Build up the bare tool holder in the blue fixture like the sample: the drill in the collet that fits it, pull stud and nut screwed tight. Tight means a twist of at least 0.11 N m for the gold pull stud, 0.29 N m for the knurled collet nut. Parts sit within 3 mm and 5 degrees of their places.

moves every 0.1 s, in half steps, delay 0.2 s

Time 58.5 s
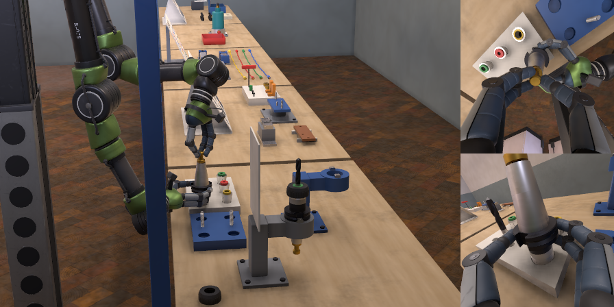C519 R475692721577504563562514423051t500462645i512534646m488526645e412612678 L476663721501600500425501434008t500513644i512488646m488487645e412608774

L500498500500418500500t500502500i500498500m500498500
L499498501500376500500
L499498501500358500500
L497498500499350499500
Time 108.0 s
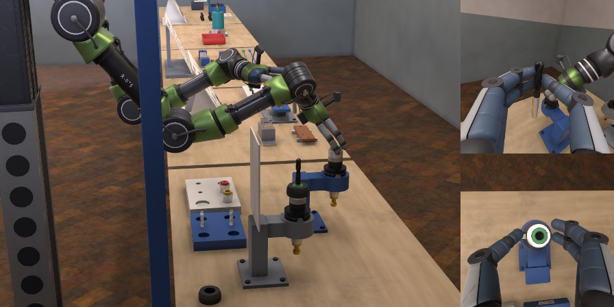C519 R570651700554584496512487402042t500470645i512529646m488529647e461634682 L543615735590507458458500409005t500513645i512490645m488490646e421646784

R401446478510516499500t500489500i500511500m500511500 L534508452500502500500
R367470464516524499500 L544512436
R343496451518532499500 L549514428501502499500
R333516441520538497500 L552514425501502499500
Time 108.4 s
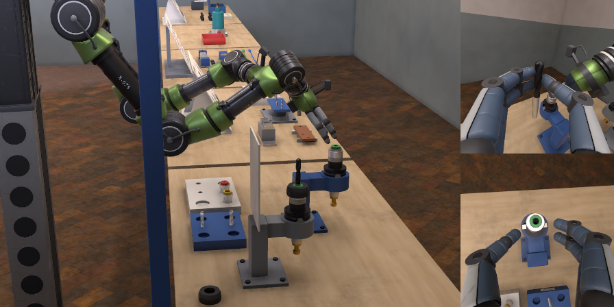C519 R558643697555584496506492400058t500462645i512537646m488537647e453639680 L548616729590507457457500410005t500513645i512490645m488490646e426644781

R333530436521542499500 L552512425
R337540429521544499500 L552512425501502501500
R341548421520548500500 L552510425503500503500
R347552416520552500500 L552510425
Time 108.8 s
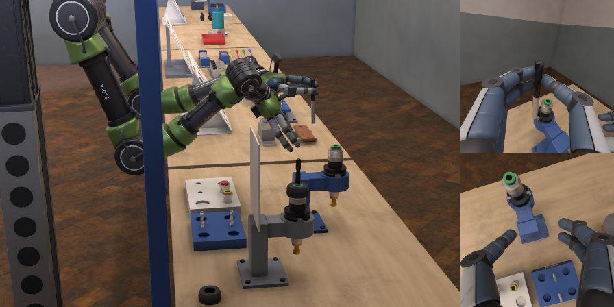C519 R529648685555584494481505402064t500459645i512540646m488540647e428650678 L558619715590507456456501410005t500513645i512490645m488490646e434639776

R351554409520554503500 L548510429504498501500
R358556402520556506500 L542512435504498501500
R368558394518558507500 L532518448
R377560386518562510500 L524526462503498503500
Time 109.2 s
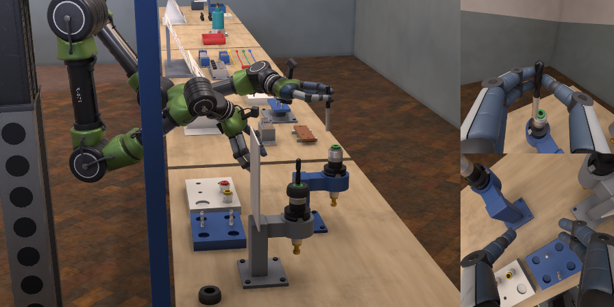C519 R507656670551585488454515412064t500459645i512540646m488540647e400653680 L567621704590509457457502410005t500513645i512490645m488490646e442632770

R389562376518564515500 L514528477
R399564369518566518500 L507524490
R415564359521568521500 L501516496
R426566350521568524500
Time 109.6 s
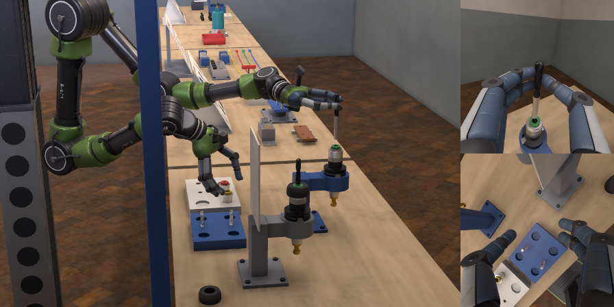C519 R492665653541590483430519432064t500459645i512540646m488540647e387651689 L569625700590510458457503410005t500513645i512490645m488490646e445629767

R446566342524568527500
R461568335527566530500
R481570332530562530500
R498572332530560530500 L497498503
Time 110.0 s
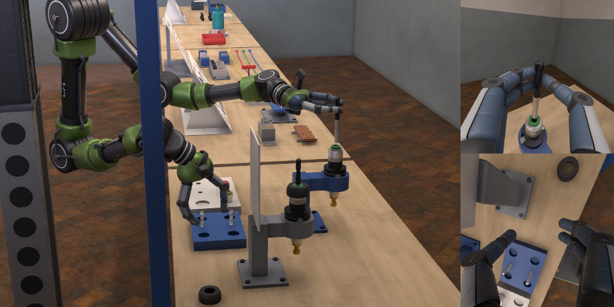C519 R482677625519597486406514468064t500459645i512540646m488540647e395652688 L570626700590510458457503410005t500513645i512490645m488490646e445628767

R512576349527552527500
R521578374524542521500
R518572414516528515500
R513558450
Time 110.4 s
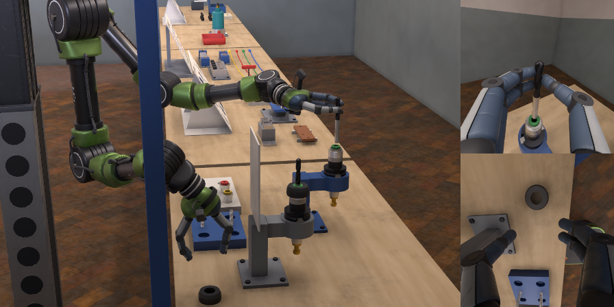C519 R483690603503600498400503496064t500459645i512540646m488540647e410652672 L570626700590510458457503410005t500513645i512490645m488490646e445629767

R507536479
R501518493
hold
R500500500500500500500
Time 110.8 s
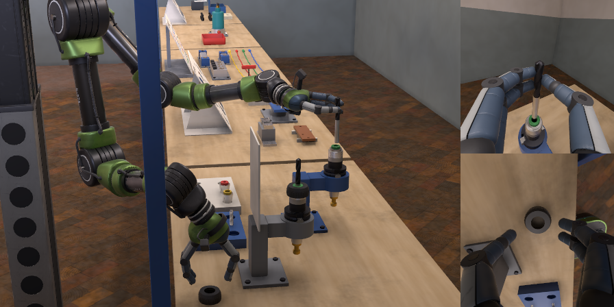C519 R485696599500600500400500500064t500459645i512540646m488540647e414651666 L570626700590510458457503410005t500513645i512490645m488490646e445629768

L497498500
R499498501
hold
hold
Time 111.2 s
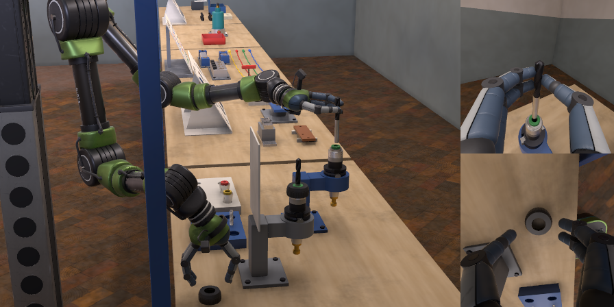C519 R485696598500600500400500500064t500459645i512540646m488540647e414651666 L570626700590510458457503410005t500513645i512490645m488490646e445629767

L496496504i500508497m500510496
hold
L496496504
hold
hold
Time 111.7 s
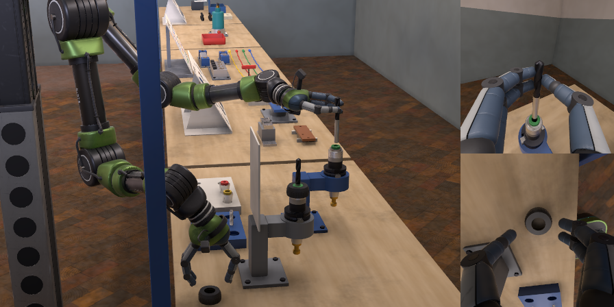C519 R485696599500600500400500500064t500459645i512540646m488540647e414651666 L569626700590510458457503410005t500513645i512490645m488490646e445629768

hold
L497500503
L494506503499500499500t500489495
L494510503
L494512503
L496512501
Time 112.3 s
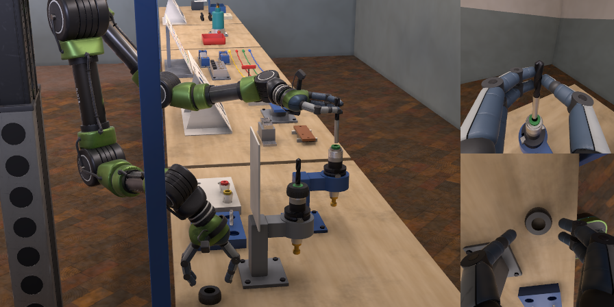C519 R485696599500600500400500500064t500459645i512540646m488540647e414651666 L569627700590510458457503410005t500513645i512490645m488490646e445629768

L497510503
L497506503
hold
hold
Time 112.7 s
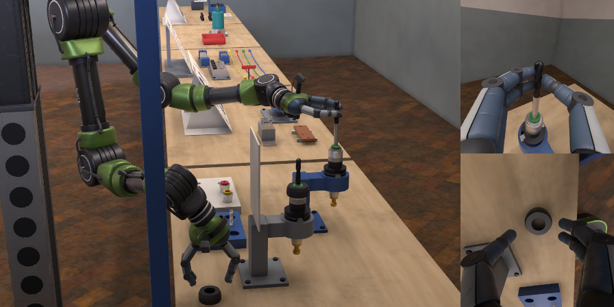C519 R485696599500600500400500500064t500459645i512540646m488540647e414651666 L569629700590510458457502410005t500513645i512490645m488490646e444629768

hold
L496514501
L497532500
L497552500
L497560503
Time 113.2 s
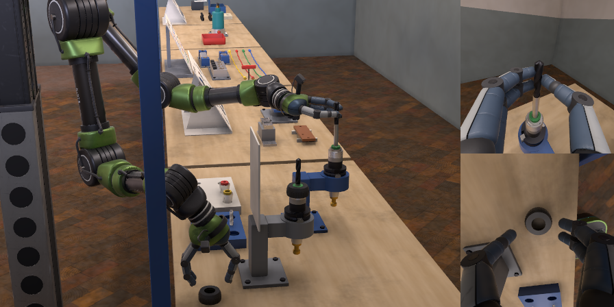C519 R485696599500600500400500500064t500459645i512540646m488540647e414651666 L569631700590510458457502410005t500513645i512490645m488490646e444629768

L497556503
L497546503
L497532503
L497522503t500488495i500509496m500511496
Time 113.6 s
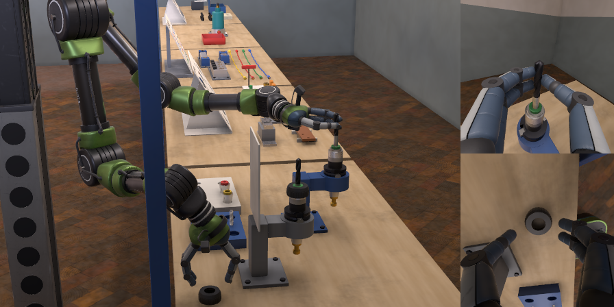C519 R485696599500600500400500500064t500459645i512540646m488540647e414651666 L569640700590509458457502410005t500513645i512490645m488490646e444629768

hold
hold
hold
hold
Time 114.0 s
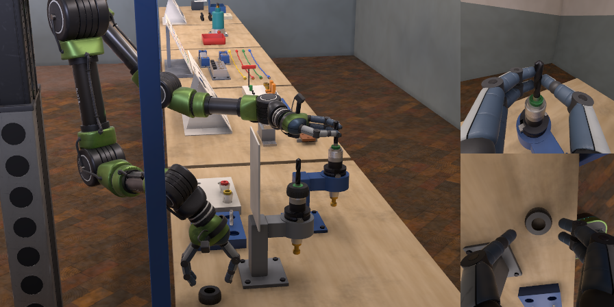C519 R485696599500600500400500500064t500459645i512540646m488540647e414651666 L569644700590509458457502410005t500513645i512490645m488490646e445629768

R497520500 L496498501t500491497i500507498m500508497
R496540501 Lt500497499i500502499m500503499
R496554501 Lt500501500i500499500m500499500
R496552501t500504500i500496500m500496500 Lt500502500i500498500m500498500
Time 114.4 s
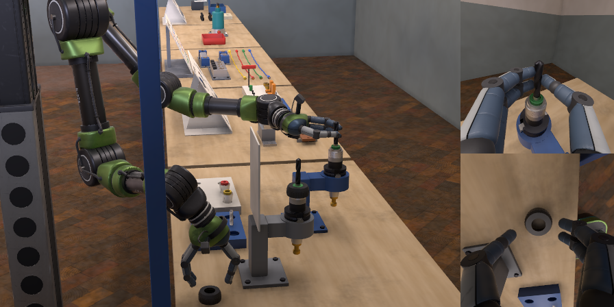C519 R485699598500600500400500500064t500459645i512540646m488540647e414651666 L569644700590510458457502410006t500513645i512490645m488490646e445629768

R497536500t500511500i500489500m500489500 Lt500503500i500497500m500497500
Rt500508499i500494500m500494499 Lt500504500i500496500m500496500
Rt500502500i500498500m500498500 Lt500506500i500494501m500493500
Rt500502500i500499500m500498500 Lt500504500m500493500
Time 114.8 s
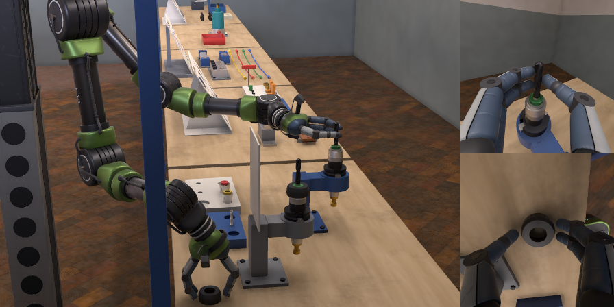C519 R484706598500600500400500500049t500467645i512533646m488533646e414651667 L569644700590510458457502410014t500517645i512486645m488486647e445629768

Rt500513497i500490498m500490498 Li500496501m500495500
Rt500524493i500481496m500481496 Lt500501500
Rt500528490i500478494m500477494 Li500498500
Rt500523492i500481495m500480495 L494498503
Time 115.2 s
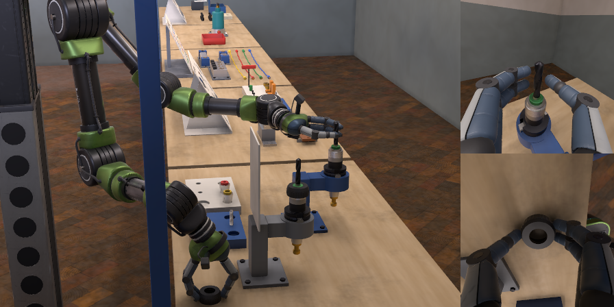C519 R484706598500600500400500500044t500470644i512530646m488531646e414651667 L569644700590510458457502410022t500521645i512482646m488480647e445629768

Rt500521494i500482496 L482496510
Rt500519495i500484496m500483496 L466496520
Rt500517496i500485497m500484497 L446498537
Rt500516496i500486497m500485497 L431504555499502499500
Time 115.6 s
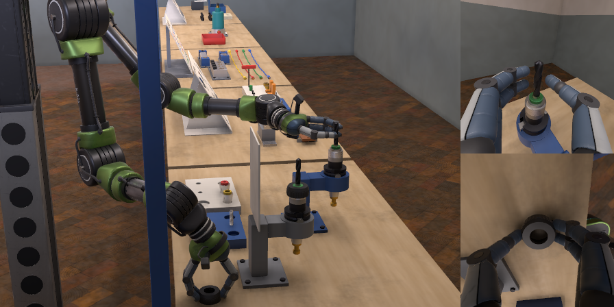C519 R484706598500600500400500500043t500470644i512530646m488531646e414651667 L566644701590510458457502410023t500521645i512480646m488480647e442631769

Rt500516496i500487497m500486497 L420518581
Rt500515496i500488497 L411532604497504497500
Rt500514497i500489498m500487497 L409540621
L407540625499500499500
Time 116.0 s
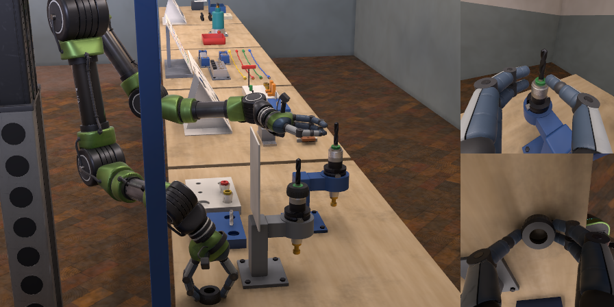C519 R484706598500600500400500500043t500470644i512530646m488531646e414651667 L556646711590509457457502410023t500521645i512480646m488480647e430641775

L417536609
Rt500514497m500488498 L432528588500498500500
R499498501 L456516555
Rt500513497i500490498 L476508530500498500500
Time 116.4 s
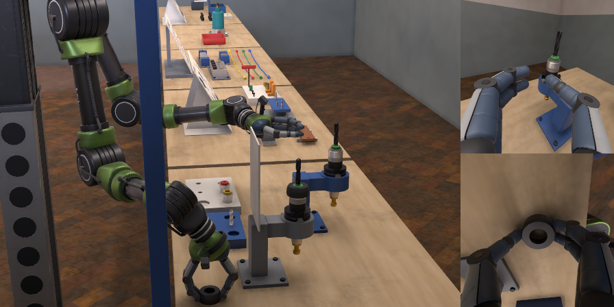C519 R484706598500600500400500500044t500470645i512530646m488531646e414651667 L542652729590509457457502410023t500521645i512480646m488480647e415648783

hold
Rt500512497m500489497
hold
hold
